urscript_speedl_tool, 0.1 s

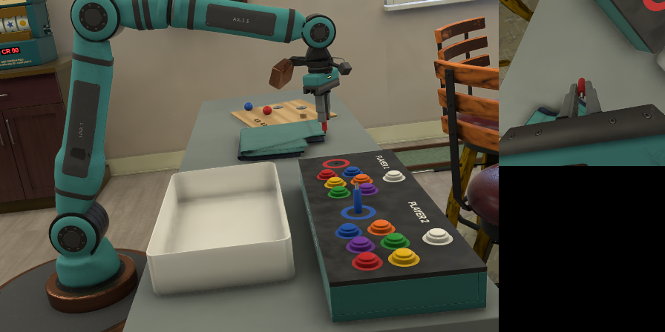R 157 358 1403, 0 100 0, -61 0 -80, 13. Base. Camera 1238, -4 32 95, 99 12 0

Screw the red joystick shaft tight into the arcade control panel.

speedl(in_tool([0.147, 0.197, 0.003, 0.00, 0.00, 0.00]), a=5)
rq_move(255)
set_base([0.000, 0.000, 0.00])
